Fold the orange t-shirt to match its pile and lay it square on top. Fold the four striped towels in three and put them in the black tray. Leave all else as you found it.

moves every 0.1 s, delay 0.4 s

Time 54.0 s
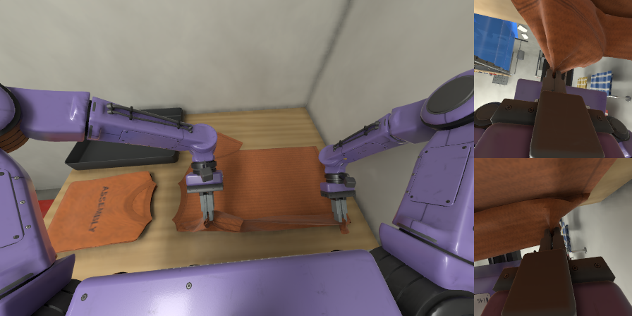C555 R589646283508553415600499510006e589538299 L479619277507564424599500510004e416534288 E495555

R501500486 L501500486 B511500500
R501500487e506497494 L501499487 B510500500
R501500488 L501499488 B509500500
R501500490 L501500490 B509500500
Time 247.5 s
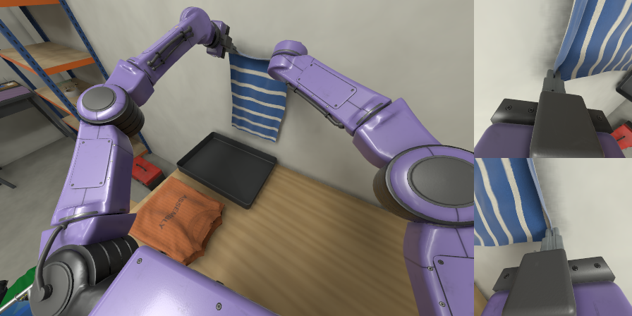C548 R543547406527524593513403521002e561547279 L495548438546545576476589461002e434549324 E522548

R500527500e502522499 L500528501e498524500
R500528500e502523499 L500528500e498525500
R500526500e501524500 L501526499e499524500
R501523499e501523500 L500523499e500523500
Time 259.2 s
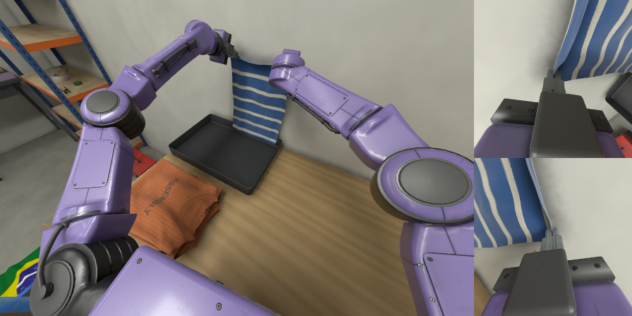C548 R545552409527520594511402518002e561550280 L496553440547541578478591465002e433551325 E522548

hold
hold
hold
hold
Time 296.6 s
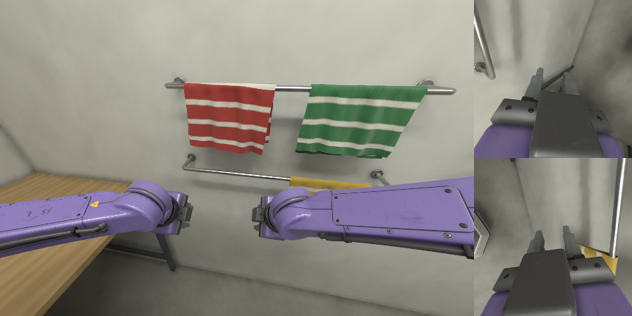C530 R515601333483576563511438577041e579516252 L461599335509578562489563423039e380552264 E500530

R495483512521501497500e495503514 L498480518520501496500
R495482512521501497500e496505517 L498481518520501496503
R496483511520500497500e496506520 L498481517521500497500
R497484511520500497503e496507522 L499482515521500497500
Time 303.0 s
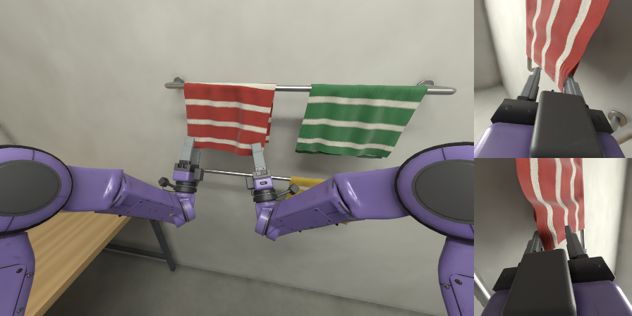C530 R513557362486433573489428431047e559530283 L464555370511426566512567573049e433532284 E500530

R501504503500500500477 L501503504500500500475
R501505505 L501505505
R500506505500500500490 L501505505500500500488
R501505505500500500490 L501505505
R501505505500500500493 L501504505500500500488
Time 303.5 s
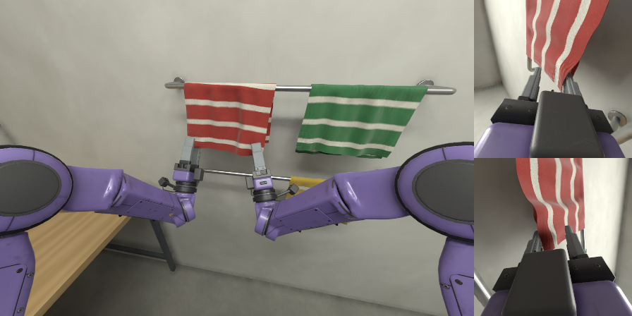C530 R513557362486433573489428431043e559530283 L464555370511426566512567573036e433532285 E500530

R501505505500500500493 L501505505
R501505505500500500495 L501504505
R501503503500500500495 L500503503
hold
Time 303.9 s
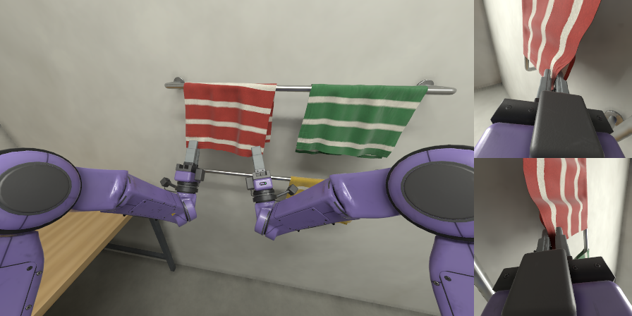C530 R514559364486433573489428431014e559532285 L464557372511426566512567573012e434534286 E500530

hold
hold
hold
hold
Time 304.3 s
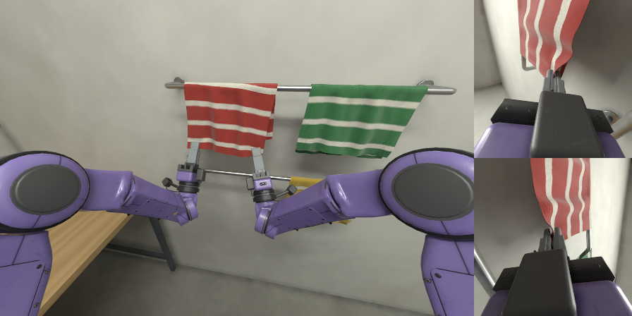C530 R514560366486433573489428431008e558533286 L464558374511426566512567573002e434536288 E500530

hold
hold
hold
hold
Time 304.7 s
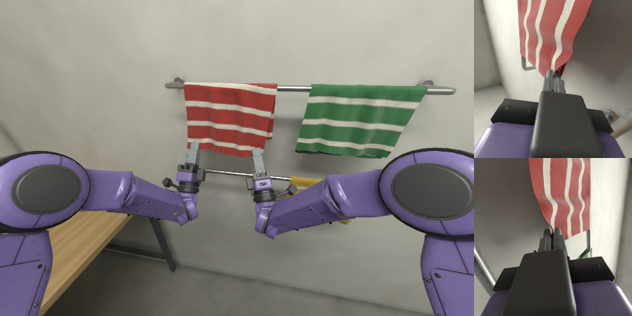C530 R514561366486433573489428431008e558533286 L464558374511426566512567573002e434536288 E500530

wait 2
R499499497498500500500 L500500498498500500500
R499498495496500501500 L499499496495500500500
R499496491494500501500 L498498492492500501500
R499494488492500501500 L498497489489500502500
R498493485489500502500 L497497486487500502500
R498493483487500502500 L497497484485500503500
R498493483486500502500 L496496484483500503500
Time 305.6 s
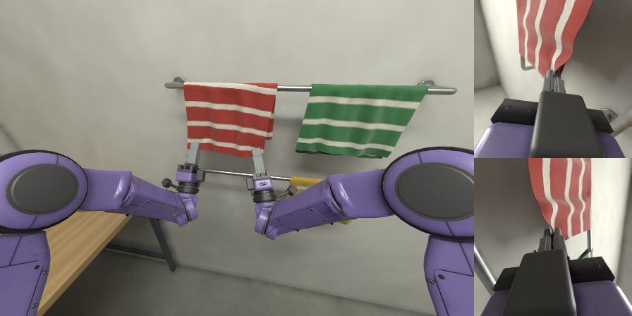C530 R514560365486435574489426433008e558532285 L464559373511428568512569571002e435534286 E500530

R498493483486500502500 L496496484483500503500
R499492484485500503500 L496496485483499503500
R499493486485500503500e519485471 L496497486483499503500e507480454
R499494487486500502500e526491478 L496497488484499502500e473485462
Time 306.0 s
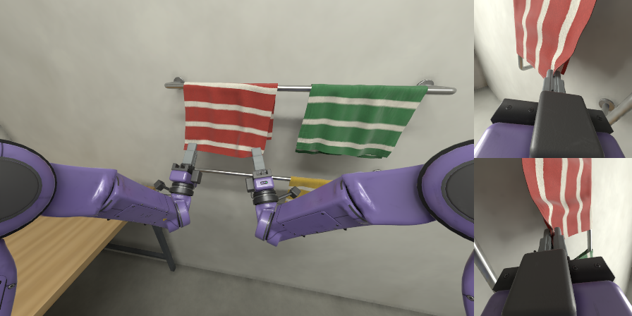C530 R513558360488445582491418443008e559525277 L463558369513440579510580559002e437525276 E500530

R499495489487500502500e529495484 L497498489485500502500e427497477
R498495490487500502500e530498486 L497497490486500502500e392516487
R497494490485500503500e532500486 L496494489486501502500e387534490
R498493488484500503500e534503487 L496492487485501503500e402544490
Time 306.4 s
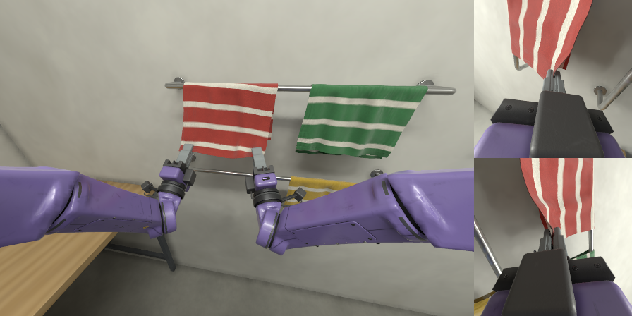C530 R513556355489461591493409460008e563518265 L461556363515459590507591541002e442516260 E500530

R499492487483500503500e534505489 L498491486484501503500e425545489
R500493487483500503500e532507492 L499492486483501503500e446540490
R500493488483499503500e529508495 L498493487483501503500e462533492
R499494488484499503500e526509497 L497494487483501503500e473525493
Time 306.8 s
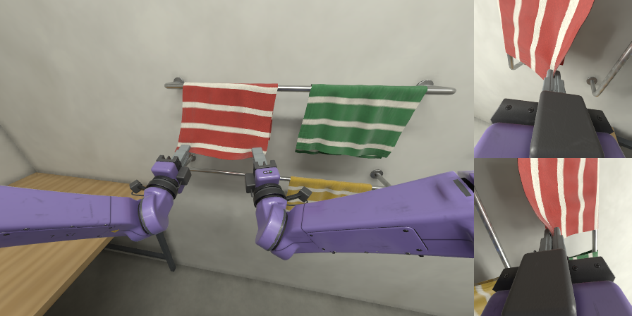C530 R513554350490478597496403477006e575517259 L460555359514477596504597523002e410519252 E500530

R499494487484500503500e522510500 L497494486483500503500e482519495
R499494486483500503500e519510502 L498494486483500504500e489513496
R499494485483500503500e516510504 L498494485483500504500e494507496
R499494485483500503500e514509506 L499494485483500503500e497502497
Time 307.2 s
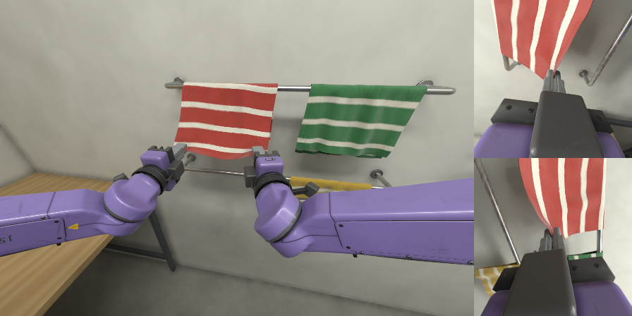C530 R512551345490502600500400502006e589520256 L459552353516501599501600499002e384536248 E500530

R499494485483500503500e511509507 L499494485483500503500e500499498
R499495486483500503500e509509509 L499495485483500503500e502498501
R499496487485500502500e506508510 L500496486484500503500e502499504
R499496489487500502500e504507510 L500497488486500502500e502499506
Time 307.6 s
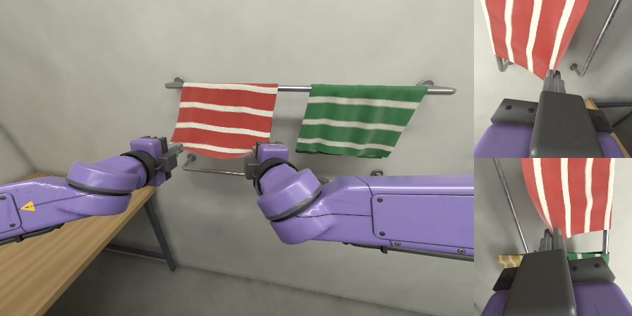C530 R512549340490520597504402520006e594523256 L458550348516520597497598480002e381540247 E500530

R499497491490500501500e503505509 L500498491490500501500e502499505
R500498494494500501500e502504506 L500498494493500501500e501500504
R500499497497500501500 Le501499502
hold
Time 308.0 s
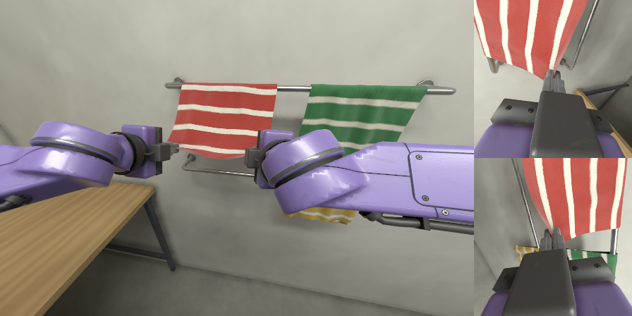C530 R511547335489540591507409540006e597526259 L458548343514541590494591460002e382540247 E500530

hold
hold
hold
hold
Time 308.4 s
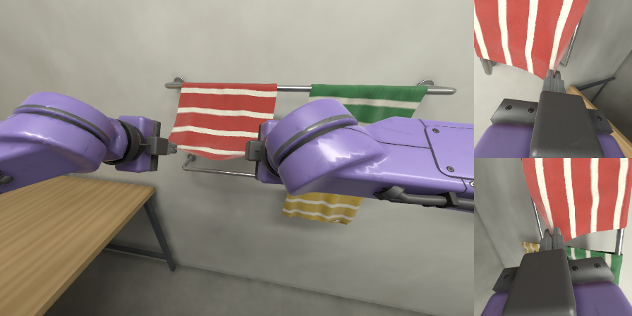C530 R511546332488548587508413549006e598528262 L458547340514550586492587451002e382539248 E500530

R500498500 L500498499
R500494500e500494500 L500494499e499495500
R500488499e500488500 L500488500e499488500
R500482499e500481501 L500482500e499481500
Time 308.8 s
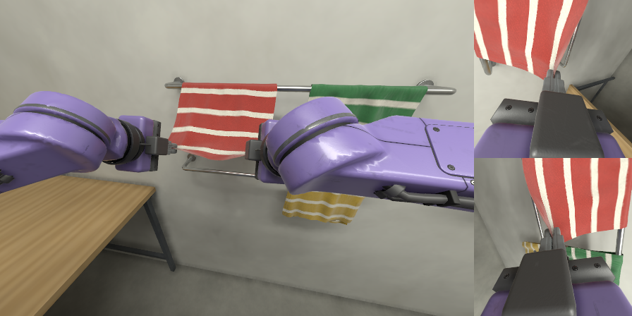C530 R511546332488548587508413549006e598528262 L458547340514550586492587451002e382539248 E500530

R500477500e500477500 L500477500e500477500
R500472500e499475499 L500472500e501475500
R500471500e499475499 L500471500e501475499
R500473500e500476500 L500473500e501476499
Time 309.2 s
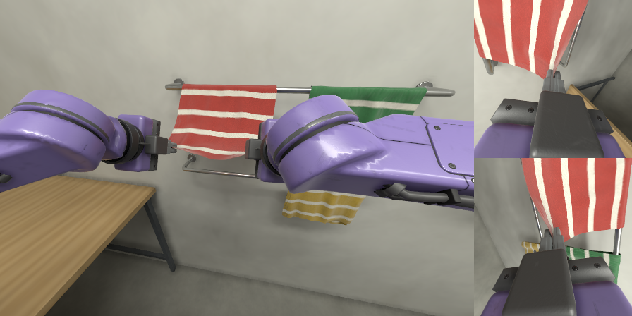C530 R511546332488548587508413549006e598528262 L458546340514550586492587451002e382539248 E500530

R500475500e500476500 L500475499e500476500
R500476500e500476500 L500476500e500476500
R500477500e500476500 L500477500e499477500
R500477500e500476500 L500477500e500476500
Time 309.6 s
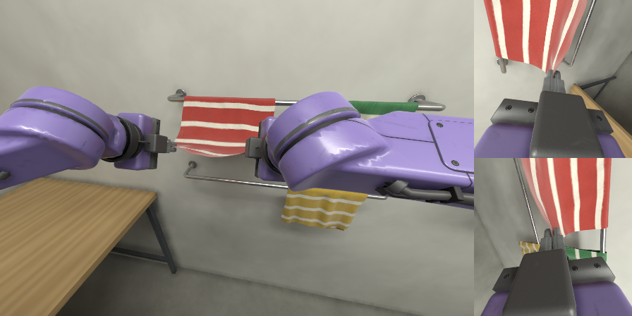C530 R511544332488548587508413549006e598526261 L458545340514550586492587451002e383538248 E500530

R500476500e500476500 L500476500e500476500
R500476500e500476500 L500476500e500476500
R500476499e500476500 L500476500e500476500
R500476499e500476500 L501476500e500476500
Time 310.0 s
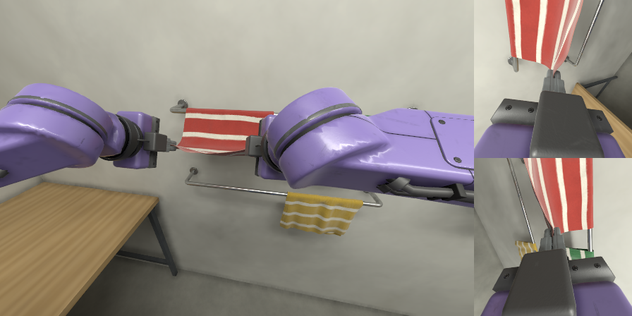C530 R511544332488548587508413549006e598526261 L458545340514550586492587451002e382538248 E500530

R500477500e500476500 L500477500e500476500
R500477500e500476500 L500477500e500477500
R500477500e500476500 L500477500e499477500
R500475500e500476500 L500476500e500476500
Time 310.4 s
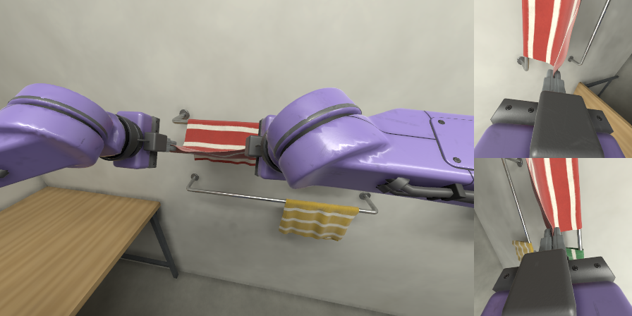C530 R511544332488548587508413549006e598527261 L458545340514550586492587451002e383539248 E500530

R501475500e500476500 L500475499e500476499
R501476500e500476500 L500476499e500476499
R500477500e500476500 L500476500e500476500
R500477500e500476500 L500477500e500476500
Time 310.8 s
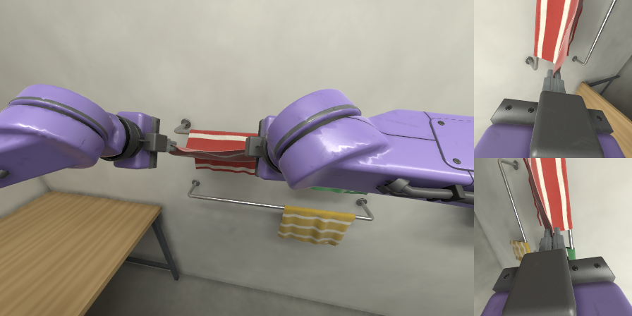C530 R511544332488548587508413549006e598526261 L458545340514550586492587451002e382538248 E500530

R500479500e500477501 L500479500e499477500
R500483500e501478502 L500484500e498479501
R500489499e501485501 L500490500e498486501
hold
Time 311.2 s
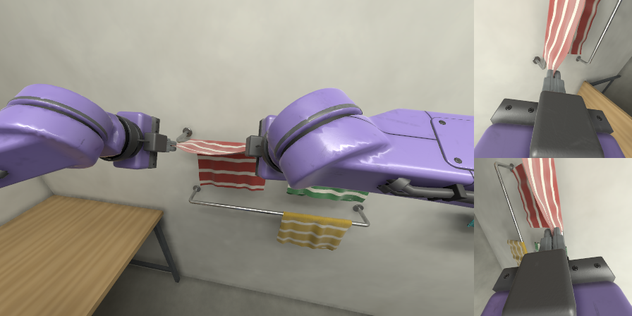C530 R511544332488548587508413549006e598527261 L458545340514550586492587451002e382539248 E500530

hold
hold
hold
hold
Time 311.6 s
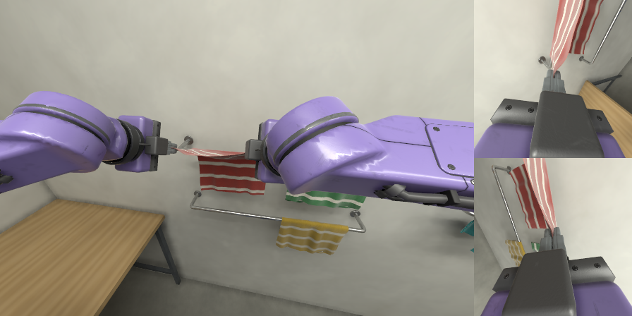C530 R511546332488548587508413549006e598528262 L458547340514550586492587451002e382540248 E500530

hold
hold
hold
hold
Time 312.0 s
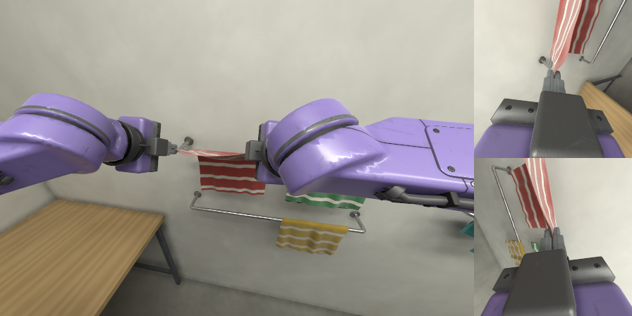C530 R511546332488548587508413549006e598528262 L458547340514550586492587451002e382540248 E500530

hold
R499502497498500500500 L499501496498500500500
R498505492496500500500e500502504 L498504492496501501500e497504501
R497508486493500501500e500504507 L496507486493501501500e495508503
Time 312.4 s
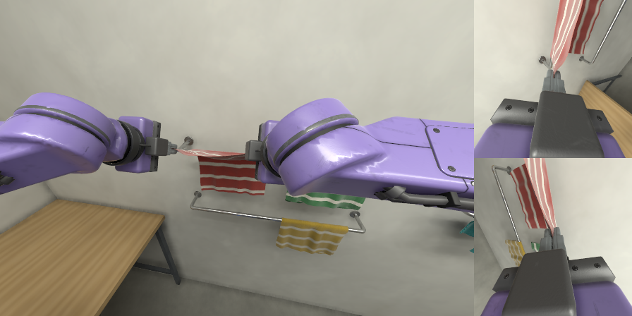C530 R511546332488548587508413549006e598528262 L458547340514550586492587451002e382540248 E500530

R495512482491500501500e500503505 L495511481491500502500e494510504
R494515478488500502500e498499500 L493514477488500502500e494510503
R493517474487500502500e497497497 L492515474486500502500e494510502
R493517472486500502500e497496497 L491516472485500502500e494509502
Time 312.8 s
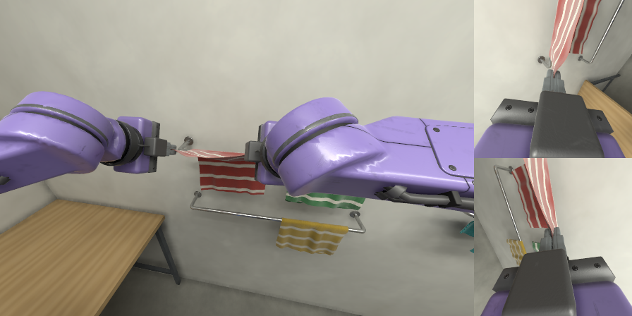C530 R511547331488550586508414551006e598528262 L458548339514552584492586449002e381540248 E500530

R493518471486500502500e497497497 L492516471485500503500e495509502
R493518472485500503500e497497498 L492517472485500503500e495508502
R493518473485500503500e498498499 L492517473485500503500e496508502
R494516476486500502500 L493515475486500503500e496507502
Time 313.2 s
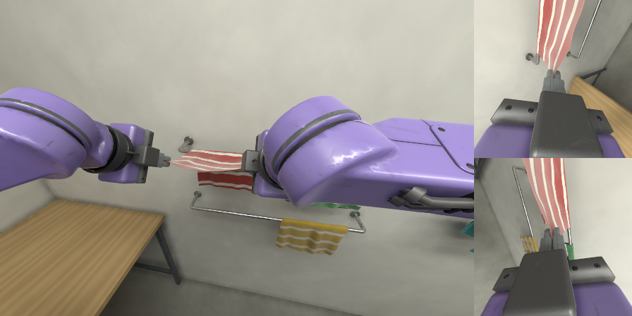C530 R509552323487561578510423562006e598528263 L455552331513563577490578438002e379544249 E500530

R495515478488500501500 L493513478488500502500e497507503
R496511483491500501500 L495510482491500502500e497506503
R497508487494500501500 L496508487493500501500e498505503
R498505493496500501500
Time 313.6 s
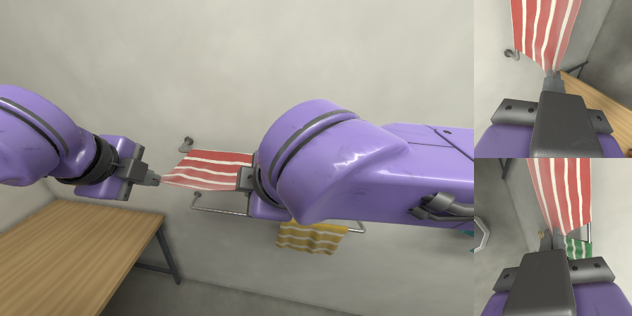C530 R506559313485574566513436575006e597527262 L452559320511576564487565425002e377548250 E500530

hold
L500500500
hold
hold
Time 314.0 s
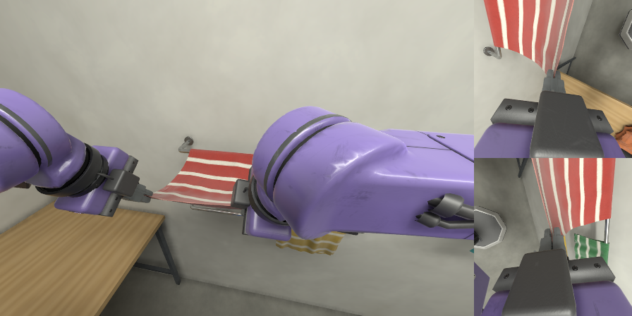C530 R505563306484581556513446583006e596527262 L450563313509584554486554417002e376550251 E500530

hold
hold
hold
hold
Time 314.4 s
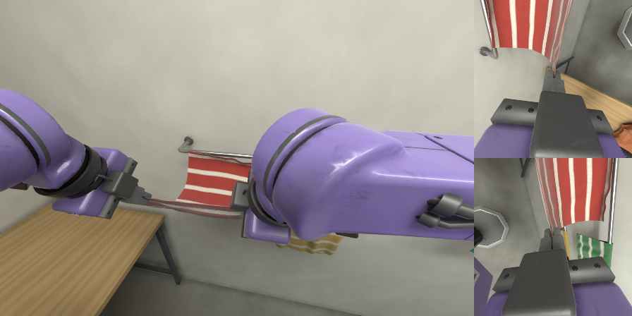C530 R504564305483582554514447584006e596527262 L450563312509585552486553416002e375551251 E500530

hold
hold
hold
hold
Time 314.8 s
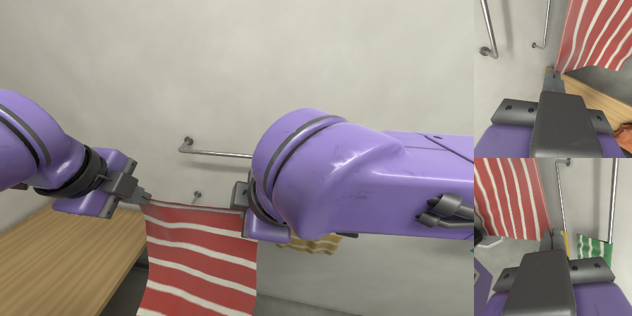C530 R504564305483582555514447584006e596527262 L450563312509585552486553417002e376551251 E500530

hold
hold
hold
hold
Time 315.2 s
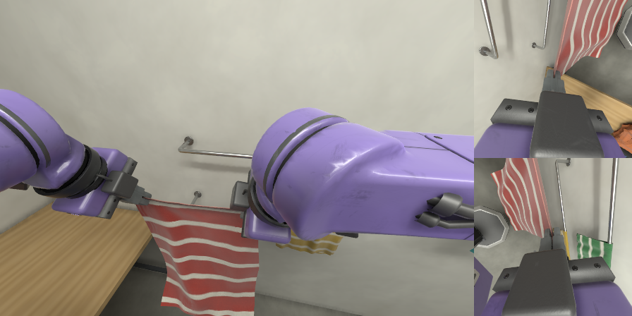C530 R504564305483582555514447584006e596527262 L450563312509585552486553417002e375551251 E500530

hold
hold
hold
hold
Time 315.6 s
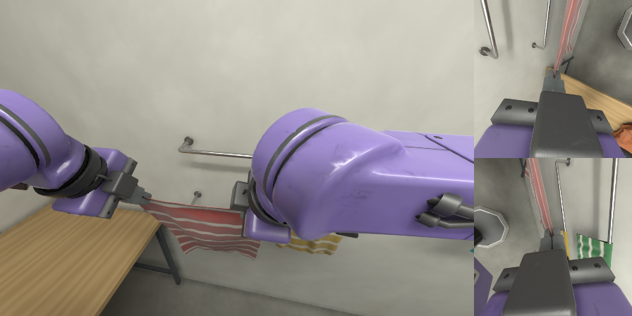C530 R504564305483582555514447584006e596527262 L450563312509585552486553417002e375551251 E500530

hold
hold
hold
hold
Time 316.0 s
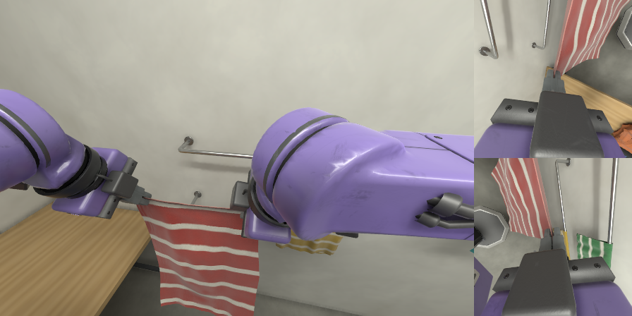C530 R504564305483582555514447584006e596527262 L450563312509585552486553417002e376551251 E500530

hold
hold
hold
hold
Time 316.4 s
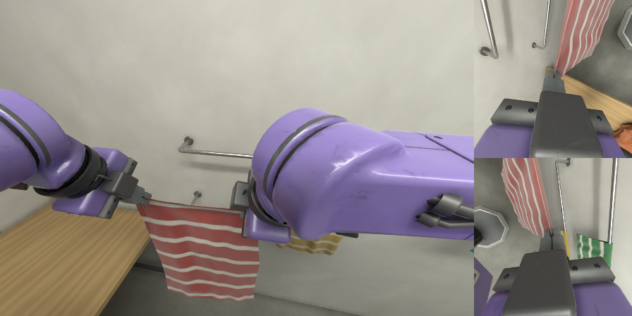C530 R504564305483582555514447584006e596527262 L450563312509585552486553417002e375551251 E500530

hold
hold
hold
hold
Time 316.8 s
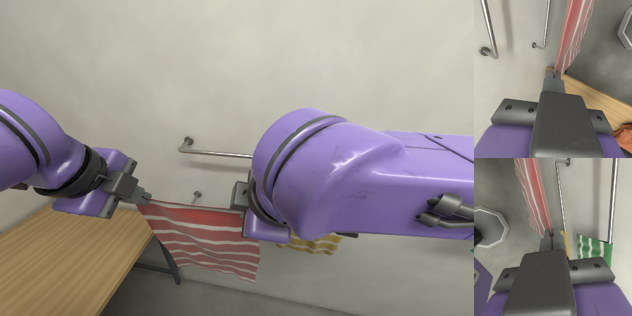C530 R504564305483582555514447584006e596527262 L450563312509585552486553417002e375551251 E500530

hold
hold
hold
hold
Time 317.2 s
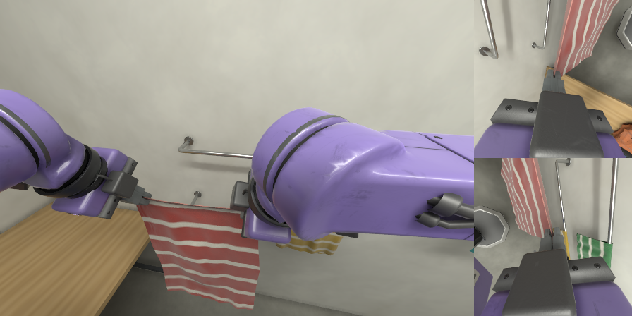C530 R504564305483582555514447584006e596527262 L450563312509585552486553417002e375551251 E500530

hold
hold
hold
B500500501
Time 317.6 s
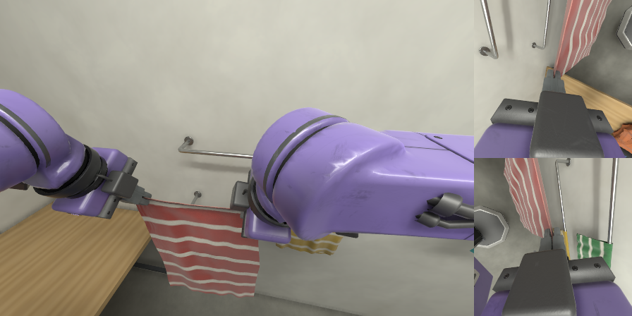C530 R504564305483582555514447584006e596527262 L450563312509585552486553417002e375551251 E500530

B502500505
B505500512
B508500520
B510500527
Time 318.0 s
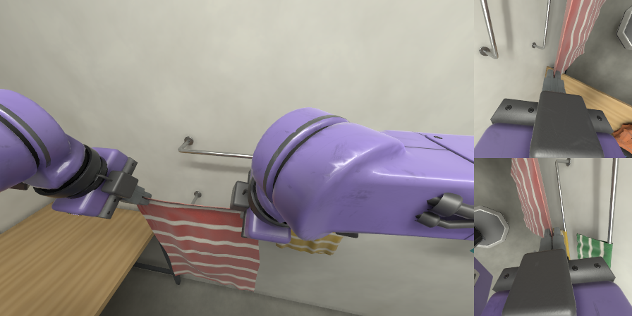C530 R504564305483582555514447584006e596527262 L450563312509585552486553417002e375551251 E500530

B513500535
R499500500 L499500500 B516501542
B519501548
B521501553
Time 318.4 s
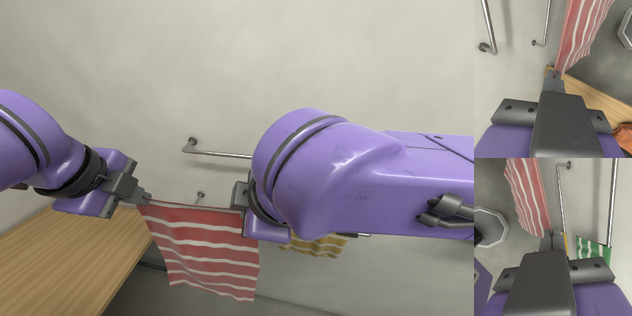C530 R504564305483582555514447584006e595527264 L450563313509585553486553417002e375551250 E500530

R499500501 B523501559
B525502565
L499500500 B526502569
B528502572
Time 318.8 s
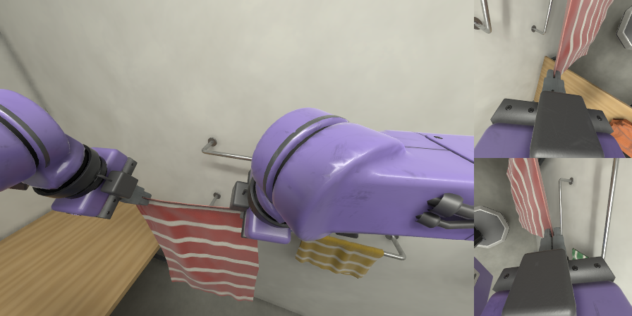C530 R504564305483582555514447584006e595526265 L450563312509585553486553417002e375551250 E500530

B530502575
R499500500 L499500500 B531502579
B531503582
B532503584
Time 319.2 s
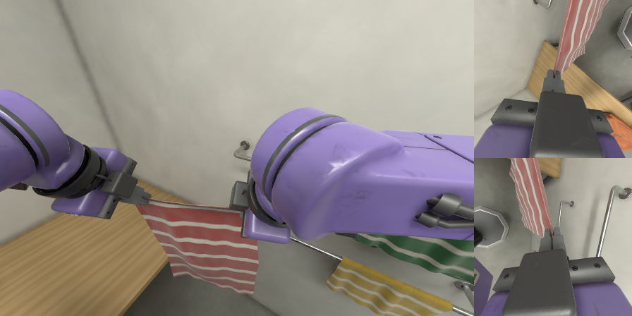C530 R504564305483582554514447584006e594526266 L450563312509585552486553416002e374551249 E500530

B533503583
B533503582
B532503582
R500500500500499500500 B532503581
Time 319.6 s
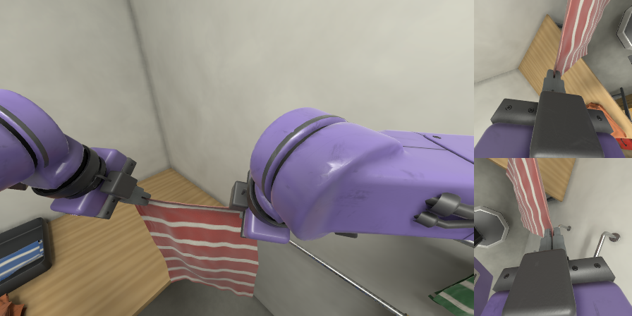C530 R504564305483582554514447584006e594526267 L450563312509585552486553416002e374551248 E500530

B531503579
B530503577
B529503573
B527502569
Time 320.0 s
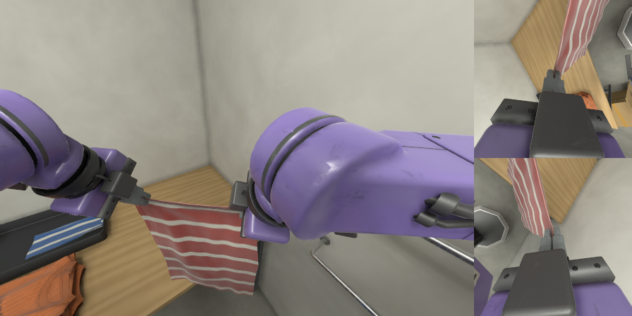C530 R504564305483582554514447584006e594526267 L450563312509585552486553416002e374551248 E500530

R500499499 B525502565
B524502561
B522502556
B519502550
